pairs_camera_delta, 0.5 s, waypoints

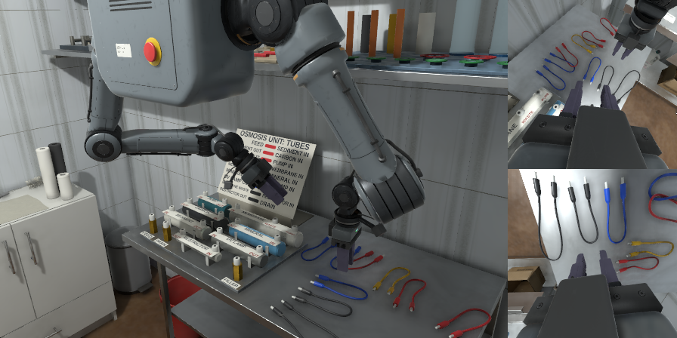R 246 253 1075, 4 93 35, 53 -32 79, 28. L 77 81 1174, 71 70 5, -28 35 -89, 36. Base. Camera 1615, -3 -94 -35

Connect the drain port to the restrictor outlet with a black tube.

R: position x=+1 y=-1 z=+0 | L: position x=+0 y=+0 z=+0 | base forward=-42 left=+104 turn_left=-0.1
